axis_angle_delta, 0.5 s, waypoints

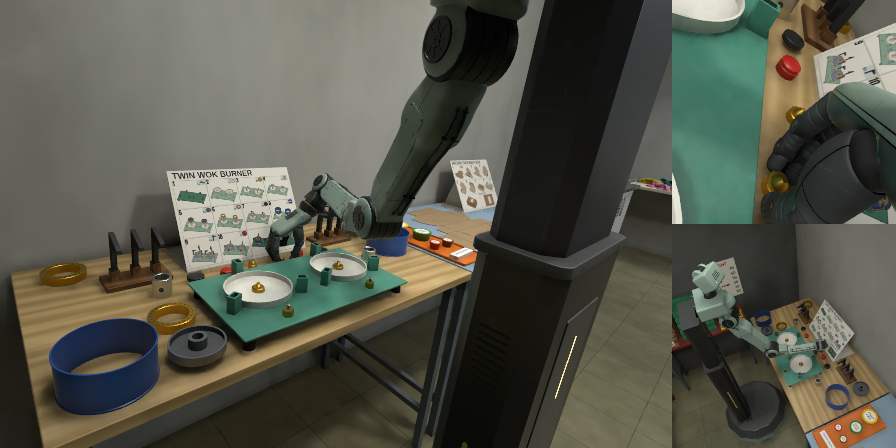R 622 -59 20, 0 0 -100, 33 94 0, 18, tips 20 36 148, 31 74 150, 8 73 150, -13 49 78. Base. Camera -289 588 503, 70 -65 -30, -65 -75 10

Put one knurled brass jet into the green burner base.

position: -2.2 -1.0 6.0; rotation: 0.03 0.09 -1.00 3.9; gripper: 0.2; thumb: 0.1 0.9 -0.2; index: 0.0 -0.5 -0.2; middle: 0.0 -0.5 -0.2; ring: 0.0 0.0 -0.7
base: 0.0 0.0 0.0
